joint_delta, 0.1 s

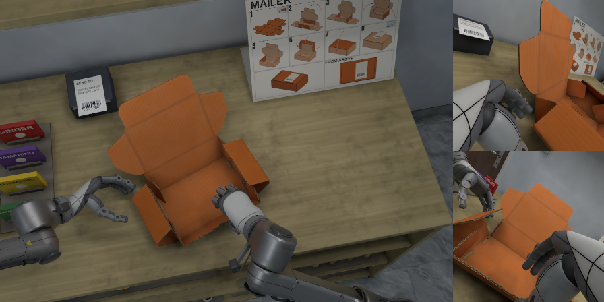R joints 14 38 -43 134 5 -72 45, 523 -140 94, 21 10 -97, 92 32 23, 45, tips 14 20 135, 25 81 136, 7 82 135, -12 82 131. L joints 74 54 -116 99 70 15 86, 616 101 61, -32 -79 -52, -95 25 21, 71, tips 12 -8 134, 25 -95 136, 6 -95 135, -12 -95 131. Torso joints 754. Base. Camera 162 -68 1298, 40 -8 -91, -20 -98 0

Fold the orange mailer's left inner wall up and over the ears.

R413503511489389642511499t500500499i500501500m500500501 L500499498498499502502501t500501500i500499500m500500500r500500500 B500500500
